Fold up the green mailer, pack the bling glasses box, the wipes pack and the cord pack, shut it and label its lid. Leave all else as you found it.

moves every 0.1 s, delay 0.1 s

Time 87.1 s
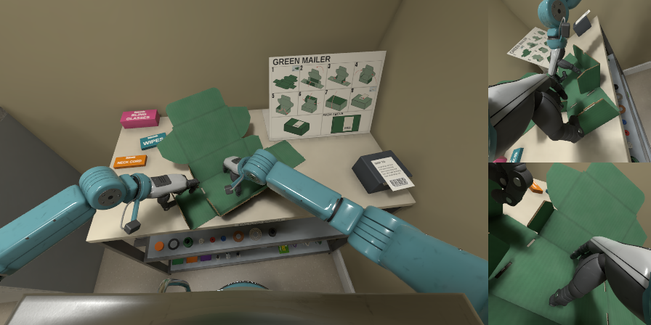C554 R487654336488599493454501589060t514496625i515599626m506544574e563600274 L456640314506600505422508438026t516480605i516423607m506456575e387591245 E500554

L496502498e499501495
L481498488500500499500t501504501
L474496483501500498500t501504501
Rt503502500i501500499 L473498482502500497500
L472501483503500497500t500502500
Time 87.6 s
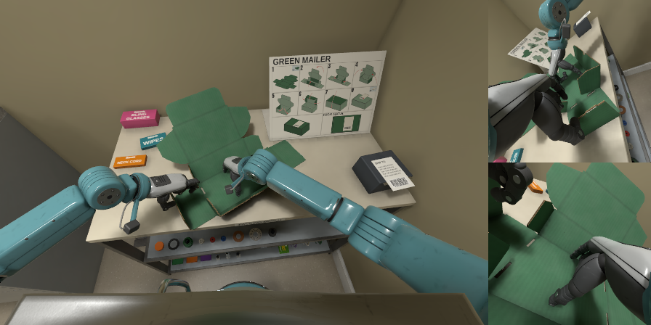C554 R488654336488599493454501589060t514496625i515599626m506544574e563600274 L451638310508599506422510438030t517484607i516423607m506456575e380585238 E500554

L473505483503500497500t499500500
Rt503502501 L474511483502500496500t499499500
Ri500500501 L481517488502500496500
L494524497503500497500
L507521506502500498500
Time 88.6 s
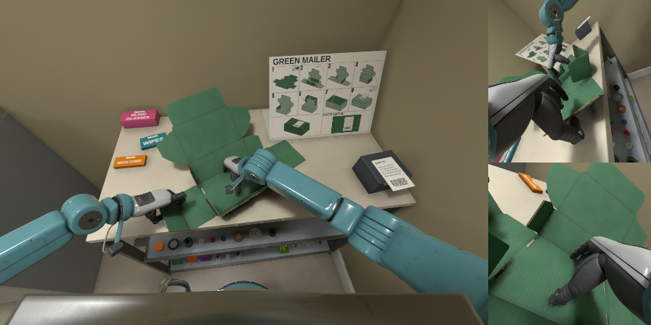C554 R488654336488599493454500589061t515496625i515599626m506544574e563599274 L446647306516598513423520439021t516478606i517430608m506456575e377583234 E500554

L502500501499502501500t501493497i501505496m500500497
Rt504501500 L502499501499502501500t501487495i502512493
Lt501486495i502513494m500500497
Lt501488496i502512496m500500497
Rt504501500i500501499 Lt502488496i501509499m500500497
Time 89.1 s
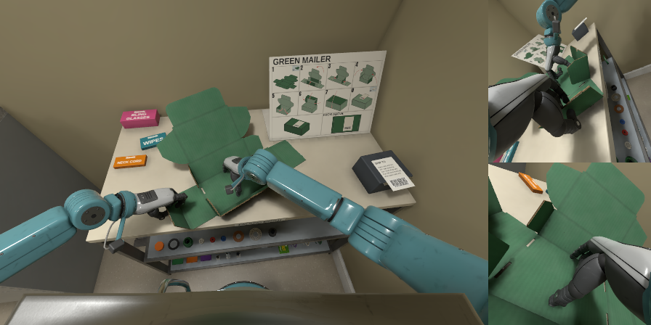C554 R488654336488599493454500589061t515495624i515599626m506544574e563600274 L447646306514598511421518441002t517465603i519442601m506456571e378583235 E500554

Lt502490498i500504502m500500497
L501500502500500500500t502489496i500504501m500500497
Rt504501501 Lt502488494i500504499m500500497
Rt504502501 Lt503483492i502509496m500500497
L502495502499500501500i502510496
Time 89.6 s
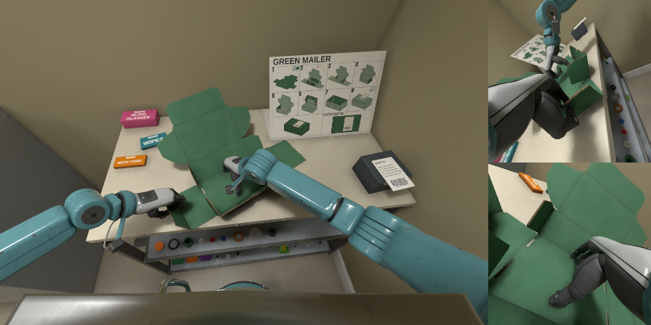C554 R488654336488599493454500589061t515495624i515599625m506544574e563599274 L447646306514599510420517442000t518463604i520447603m506453570e378583235 E500554

Rt505503501 L506485504496500505500t502483491i502511495m500500497
Ri500500501 L509478507494499508500
L512476509493499510500t503482489m500500497
L515477511492500511500i502511493
L518480513492500511500
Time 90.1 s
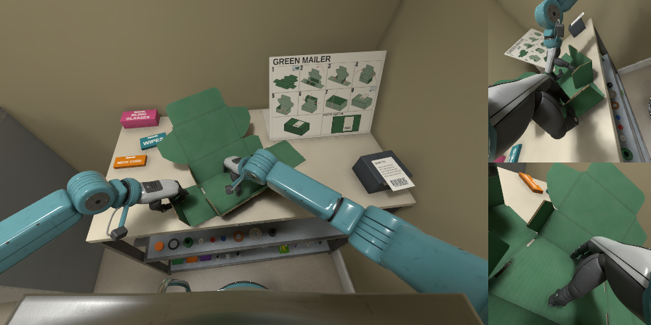C554 R488654336488599493454501589061t515496625i515599626m506544574e563599274 L451637309501600501419502441000t517462605i520448604m506452568e382586245 E500554

L520483514492499511500
L521485515492499511500
L522488516493500510500
L523491517494500508500
L524495517494499507500
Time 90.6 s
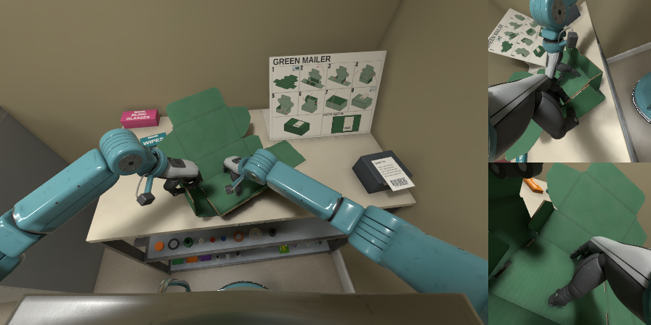C554 R488654336488599493454501589061t515496625i515599626m506544574e563599274 L460629315482597487421478442000t517463605i520449605m506451568e397590266 E500554

Ri500500499 L525499518494499507500i502510492m500501498
L525503518494500507500
L525506518494500507500t503481489m500501499
Ri499499500 L515506511
L495504498503499495500
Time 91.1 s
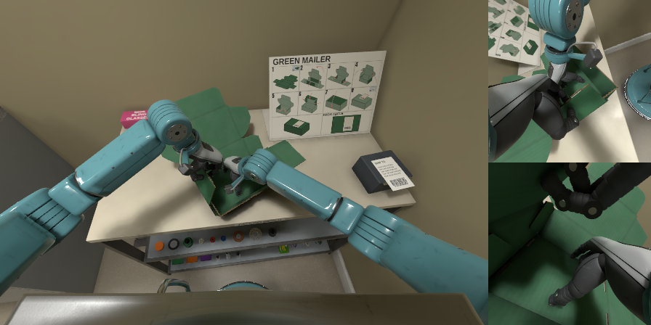C554 R488654336488599493453501589061t515496625i515600625m506544574e563599274 L472627323468592477426461446000t517464605i520449605m506450568e414589280 E500554

L478501487508500488500
L471501482509500486500
L472503483509500487500
L473507484508500488500
R503508497t505499500i500502500 L473510484508500489500
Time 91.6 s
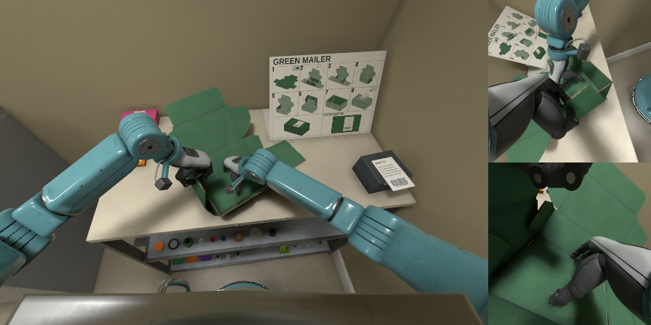C554 R488654336488599493453501588061t515495625i515600625m506544574e563599274 L462627317486599490421483442000t517463605i520448605m506451568e394590261 E500554

R503502497t505500500i500503500 L473511483508499489500
R502498498 L478508487506500491500
Rt502501500i500502499 L489504493
Rt498498500 L497501498501500499500
Rt496496500i501500500
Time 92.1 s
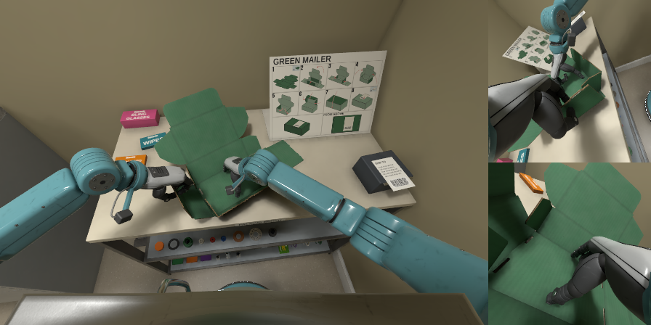C554 R488653335488599493454501589062t520496625i515602625m506544574e564600273 L453630311500600500419500441000t517462605i520448605m506451568e383586247 E500554

Rt496496499i500502499
hold
R500500499500501500500t499499500i500503499 L499501501t503483490i503512491
R499500499500502500500 L497500502500502500500
R498500498500504500500 L494500503500504500500
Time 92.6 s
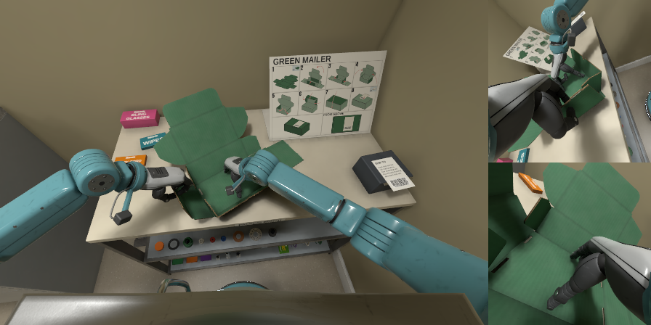C554 R488653335488599493455500589065t515491624i515599626m506544574e564600273 L453630311500600500419500441000t517462605i519448605m506451568e382586247 E500554

R497500496500506500500 L492501504500506500500
R497500495500508500500 L491501506500508500500
R497500494500509500500 L490500507500509500500
R496500494500510500500 L489500508500509500500
R496501494500510500500 L489500508500510500500
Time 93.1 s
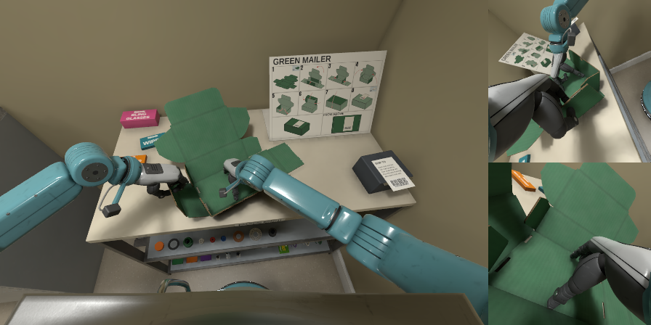C554 R487653332487599495467500594065t515491624i515600626m506544574e560603269 L448630313500600500412500453000t517462605i519448605m506451568e381583249 E500554

R496501494500510500500 L490500508500510500500
R496501494500510500500 L491500508500509500500
R497500494500510500500t499499500 L492500508500509500500
R496500494500510500500 L492501508500510501500
R496500494501509499500 L492500509500510501500
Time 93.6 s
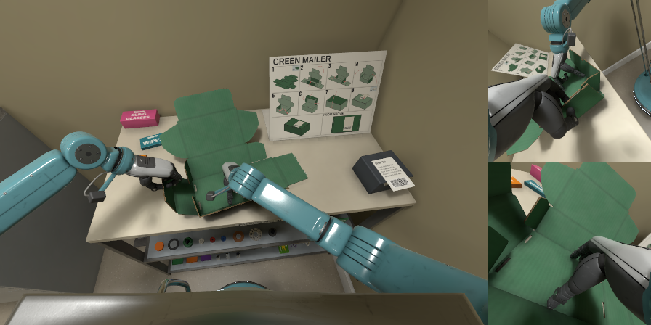C554 R485653329486599497485500599065t515492624i515600626m506544574e555605264 L443631318500600500405500469000t517462606i519448605m506451568e381581254 E500554

R496501494500509499500 L493500509500509500500
R497501494500509500500 L494500508500509500500
R497501495500509500500 L495500508500508500500
R497500495500508500500e494500498 L496500507500507500500
R498500496500506500500e497499501 L497500505500506500500
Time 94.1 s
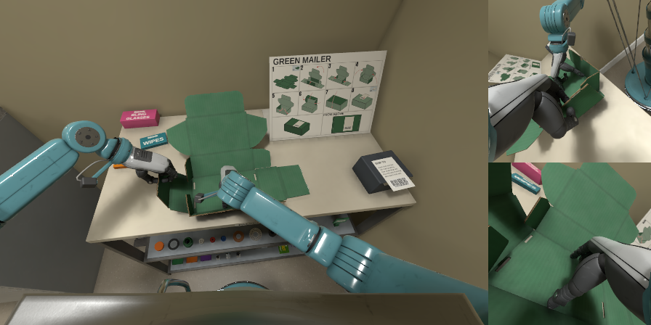C554 R483653327486599500502500600065t515491624i515600626m506544574e550606261 L440631322500600500401500485000t517462606i519448605m506451568e384581259 E500554

R498500498500504500500e499499502 L498500504500504500500
Rt499498499 L499500502
hold
Lt502483491i503512490m500501499
hold
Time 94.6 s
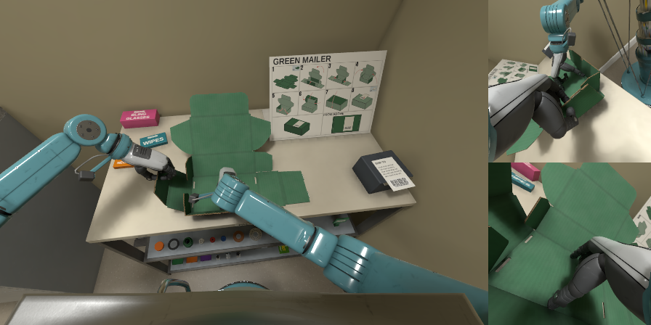C554 R482653326486599500507501600066t515491624i515600626m506544574e550606262 L439630323500600500400500490000t517462606i519448605m506451568e385581260 E500554

Rt500499500
hold
L500499499
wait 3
Rt501500500 Lt502487493i502509493
Lt503492503i500503506m500502500
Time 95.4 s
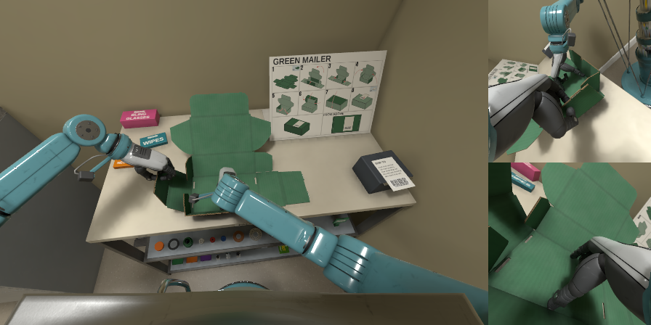C554 R482653326486599500506501600067t515490624i515600626m506544574e550606262 L439630323500600500400500490000t517462606i520448605m506451568e385581260 E500554

Lt501512516i496479520
Lt498536518i496454519m500503503
Lt497545511i497452509m500504506
Lt499537502i499469499
Lt499519498
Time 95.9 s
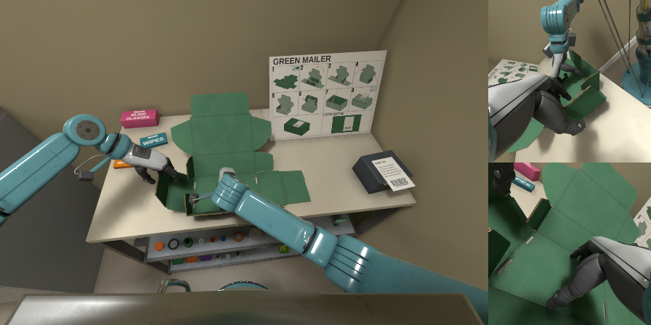C554 R482653326486599500506501600066t515491624i515600626m506544574e550606262 L439630323500600500400500490055t516498625i515402626m506456572e385581260 E500554

Lt499509498i500496499m500500501
hold
R501495500t500501500i500502499 L500493499
R504483500 L500476497
R515478501 L500470496
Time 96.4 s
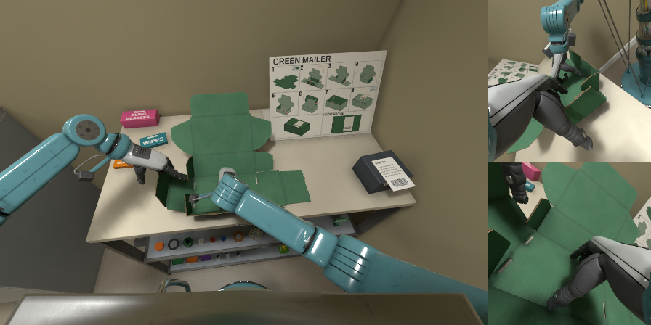C554 R482651326486599500506500600065t515491624i515599626m506544574e551606262 L440628323500600500400500490072t515512623i515394624m506456574e384580260 E500554

R534487503 L500482498
R549497505 L506494500t500493501i500504501
R555500506e547500495 L520497501500498500500
R555500506e547497495 L528496501500494500500t500495501i500504501
R555501506e545495492 L526496502499488499500i500503501
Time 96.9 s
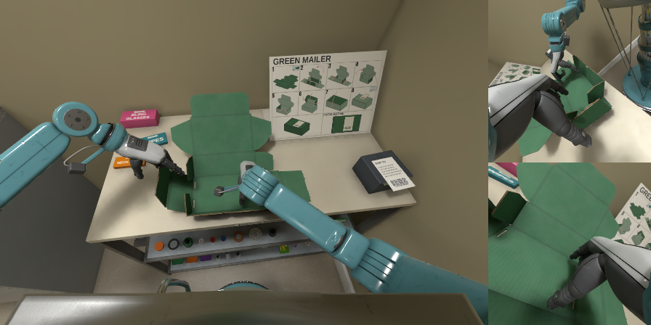C554 R504646328486599501506500600064t516492624i515598626m506544574e571607260 L445621322500600500401500488064t515506624i515398625m506456574e385580262 E500554

R554501505e543493491 L521496501499483498500
R554500506e542490491 L519497500499481498500
R548500503501497499500t500496499i500508497e539488490 L519497501499481498500
R535500496503492497500e535488489 L519497501499481498500
R523500491504487496500 L519497501499480498500
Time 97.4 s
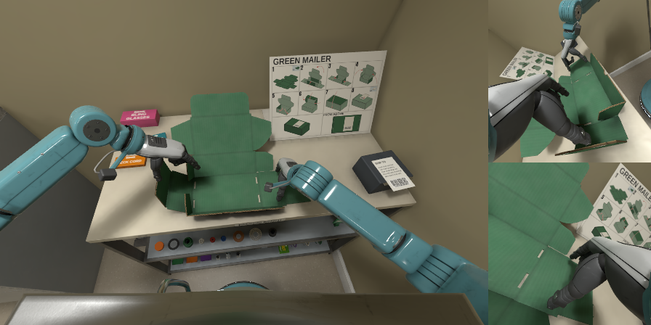C554 R531647330487599501503499600067t515490623i515600626m506544574e592602254 L456619323503600498409502458063t515506624i515401626m506456574e387583262 E500554

R516500488505484495500 L519497500498480498500
R514500488505482494500 L519497501498481498500
R514501488505482494500 L519497501499481499500
R514500489506482495500 L519497501499481499500
R513500489506482495500 L519498500499481499500
